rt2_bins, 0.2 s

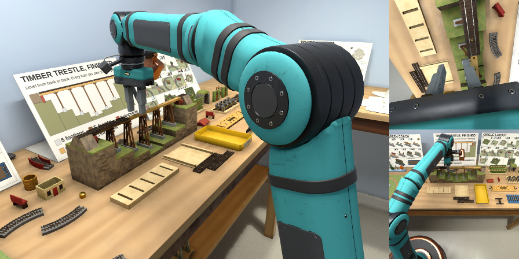R 689 356 179, 0 -1 -100, 59 81 0, 35. Base. Camera -134 241 445, 92 -6 -38, -7 -100 -1

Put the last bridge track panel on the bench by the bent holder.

0 136 146 130 128 128 128 175 128 128 128
